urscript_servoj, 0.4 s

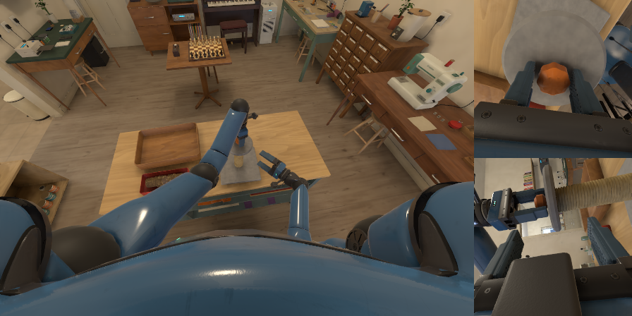R joints 18 -8 88 95 -67 -12, 506 -143 256, 67 74 0, 0 0 -100, 94. L joints -25 41 63 0 -104 136, 607 -32 283, 0 0 -100, -93 -36 0, 50. Torso joints 832. Base. Camera 98 -2 961, 51 -2 -86, -3 -100 0
servoj([0.3223, -0.1427, 1.5285, 1.6521, -1.1623, -0.2031]) # right
rq_move(0) # right
servoj([-0.4395, 0.7123, 1.1041, -0.0011, -1.8163, 2.3760]) # left
rq_move(121) # left
set_torso([0.832])
set_base([0.000, 0.000, 0.0000])

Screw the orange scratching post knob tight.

servoj([-0.4406, 0.7094, 1.1114, -0.0017, -1.8199, 2.3778]) # left
rq_move(229) # left
set_base([0.000, 0.000, 0.0003])
